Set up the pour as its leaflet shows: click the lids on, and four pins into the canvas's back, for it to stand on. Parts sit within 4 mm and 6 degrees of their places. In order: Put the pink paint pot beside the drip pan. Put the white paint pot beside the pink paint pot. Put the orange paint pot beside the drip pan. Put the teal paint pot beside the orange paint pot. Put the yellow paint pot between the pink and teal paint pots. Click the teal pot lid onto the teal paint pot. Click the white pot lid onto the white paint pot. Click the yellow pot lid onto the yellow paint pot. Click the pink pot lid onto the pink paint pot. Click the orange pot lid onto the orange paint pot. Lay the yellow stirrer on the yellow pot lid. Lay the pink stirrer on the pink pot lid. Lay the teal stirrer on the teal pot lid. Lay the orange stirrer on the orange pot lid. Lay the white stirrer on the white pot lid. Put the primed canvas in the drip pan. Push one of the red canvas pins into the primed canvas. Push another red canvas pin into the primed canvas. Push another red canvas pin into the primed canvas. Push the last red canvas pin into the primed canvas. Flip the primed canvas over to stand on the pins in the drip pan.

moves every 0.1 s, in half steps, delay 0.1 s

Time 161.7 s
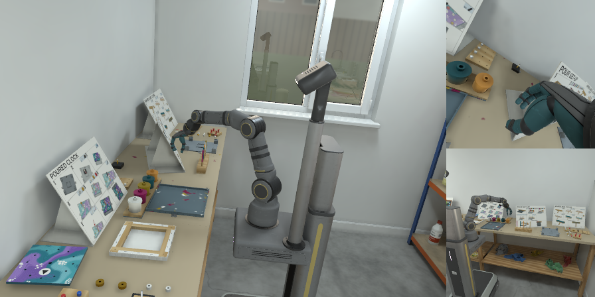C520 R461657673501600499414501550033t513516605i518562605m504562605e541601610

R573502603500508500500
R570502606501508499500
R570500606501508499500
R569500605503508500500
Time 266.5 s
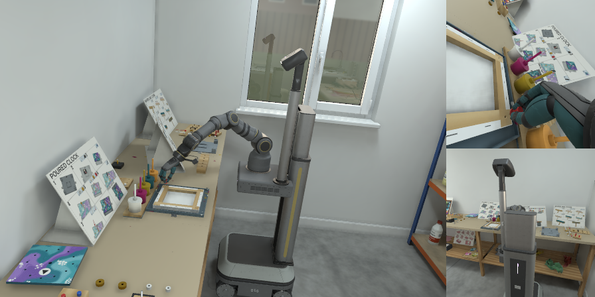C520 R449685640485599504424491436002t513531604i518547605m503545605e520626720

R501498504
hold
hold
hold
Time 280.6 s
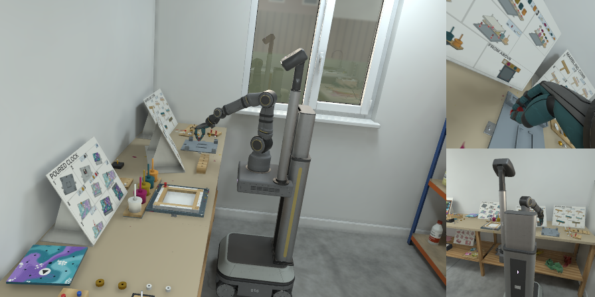C520 R479675772494600506404493527001t513532604i518546605m504547605e572596738

R488498363501468501500
R494498364501468501500
R499500364500468500500
R507500363500468500500
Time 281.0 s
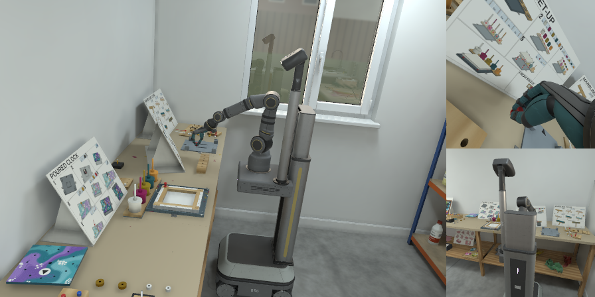C520 R478675747492600506401492508001t513532604i518546605m504547605e577597732

R511500365500468500500
R512500363501470501500
R513500365501470501500
R515500363501468501500
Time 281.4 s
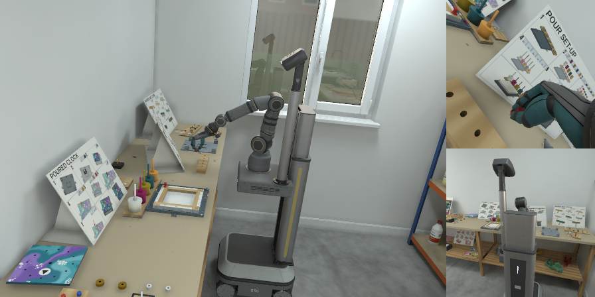C520 R480675723491599506401491489001t513532604i518546605m504547605e581598729

R515498363501468501500
R515498363501468501500
R516500365501470501500
R516500365500468500500
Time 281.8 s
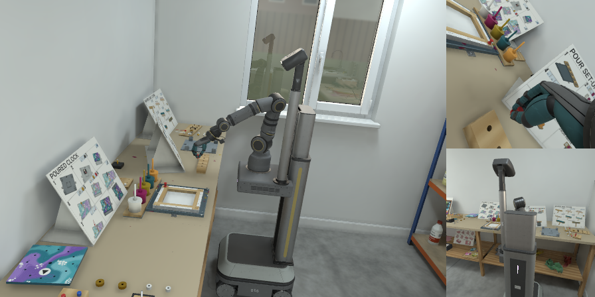C520 R484675698489599506405491470001t513532604i518546605m504547605e581598727

R513500365500468500500e474502480
R513498365500468500500
R513498365501470501500
R513498365501470501500
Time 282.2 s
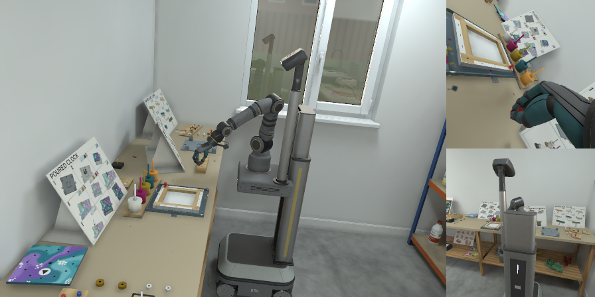C520 R486675677488599505411491454001t513532604i518546605m504547605e578599724

R513498365501468501500
R513498365501468501500
R515502369500468500500
R512524387500474500500
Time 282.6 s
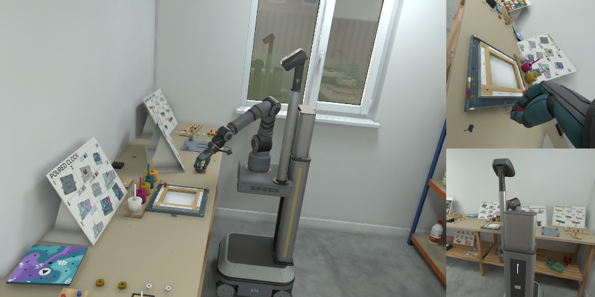C520 R490675650486599504423492437001t513532604i518546605m504547605e572603712

R508546413499480501500
R503554449499488501500
R498544477
R497526497
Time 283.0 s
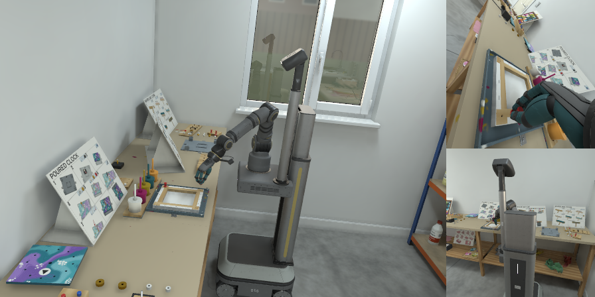C520 R491683638485599503429492430001t513532604i518546605m504547605e569607705

Rt499505498i499496498m500497498
hold
hold
Rt500506498i500497499m500497499
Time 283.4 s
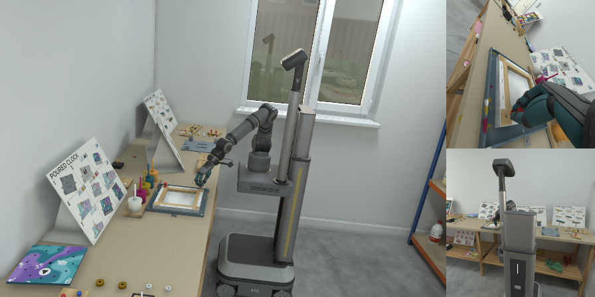C520 R491685638485599503429491430002t512531604i517546605m504547605e568608704

hold
hold
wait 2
R498500504
Rt500507498i499496498
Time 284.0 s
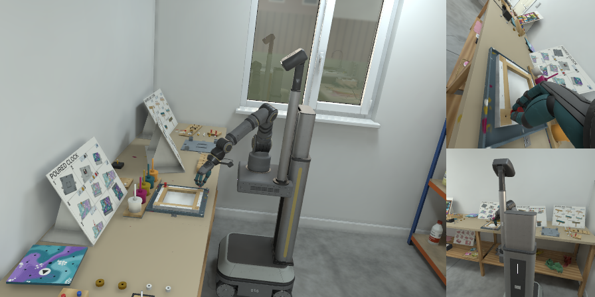C520 R491685638485599503429491430002t513532604i518546605m503547605e568608704

hold
R500498503
Rt500508498
Ri500495499
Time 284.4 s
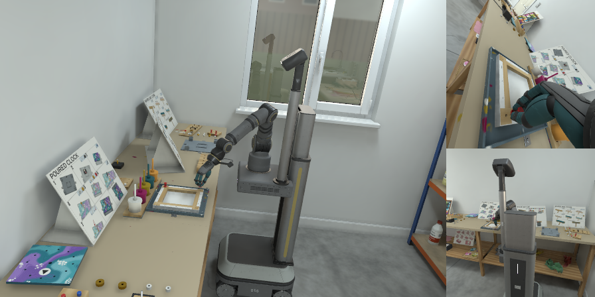C520 R491685638485599503429491430002t513532604i517546604m503547605e568607704

R499500501
R497504503
R496510501m500496498
R496514501
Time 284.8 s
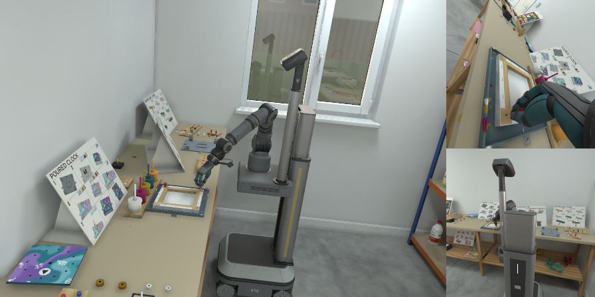C520 R491686638485599503429491430002t512532604i518546605m503547605e568608704

R497514500t500506498i500496498
R499512501m501497498
R500512503
R500516503i499497499
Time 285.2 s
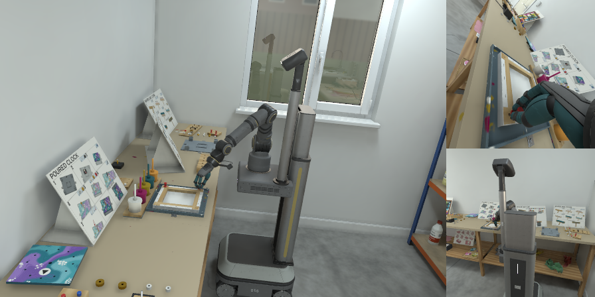C520 R491688638485599502429491430002t512532604i518545605m504547605e567608703

R500522503
R500528503t501507498i499495499
R500530503t501508498i500494498m500496499
R500530503t501508497
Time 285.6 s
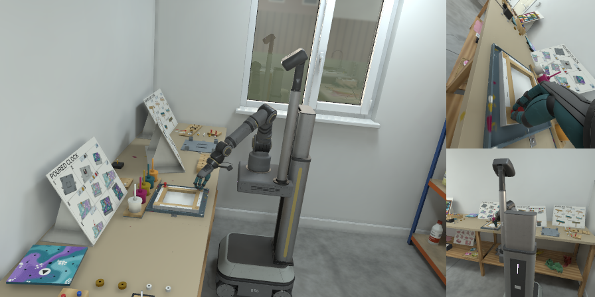C520 R491691638484599502429490430002t512532604i518546605m504547604e566609702

R500526503t501510496
hold
hold
R500526503
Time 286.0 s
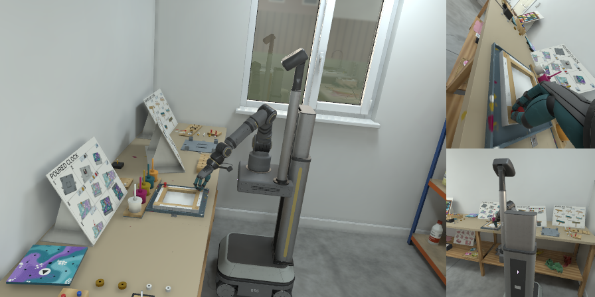C520 R491691638484599501430490430001t512532604i518545605m503547604e566609702

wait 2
R500514503t501508498i499496498m500498500
R500504503t501501500i500502500m500503501
R499500501t500492501i500509500m500508501
R499498501t500489501i500511501m500509501
R497488503t500488501i500511501m500508501
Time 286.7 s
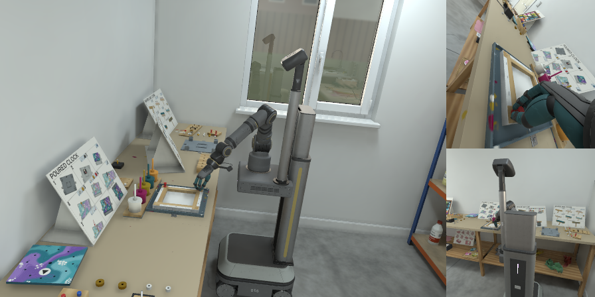C520 R491691638485599503429491430004t512532604i518548605m503550605e567609702

R498474504t500489500i500505500m500504500
R498442513500502500500t501494500
R496416528500506500500t500499500
R492428566499514499500t500502500
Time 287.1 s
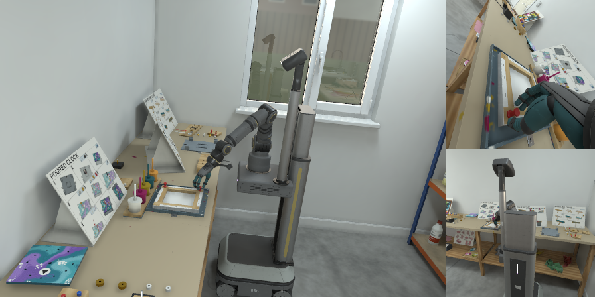C520 R491687638485599503429491430025t512519604i518557605m503557605e568608704

R487460603499522499500
R483490628499528499500
R481498635499530499500
R481500638499530499500
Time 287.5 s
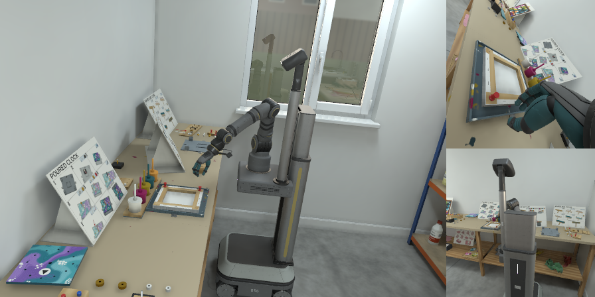C520 R489677653486599503422491438023t513521604i518557605m503557605e572602713

R481502638497530497500
R481502638499530499500
R481502638499530499500
R484500638499530499500
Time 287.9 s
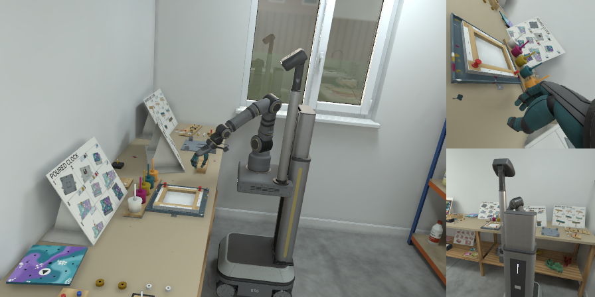C520 R485677680488599504411491455023t513521604i518557605m503557605e576598725

R484500638499530499500
R481498638499530499500
R481498638499530499500
R481498638499530499500
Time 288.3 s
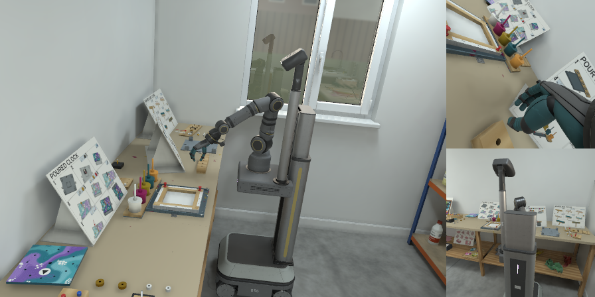C520 R482677704490599504404491472023t513521604i518557605m503557605e578598730

R484498638499530499500
R484498638500530500500
R484500638499532499500
R484500638499532499500
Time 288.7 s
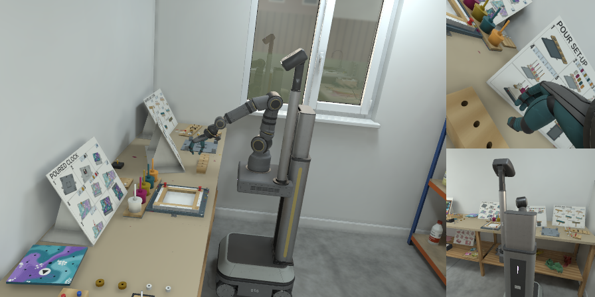C520 R479677728491600505401492490023t513521604i518557605m503557605e577597733

R486498638499532499500
R492498638500530500500
R499500637500530500500
R502500638499530499500
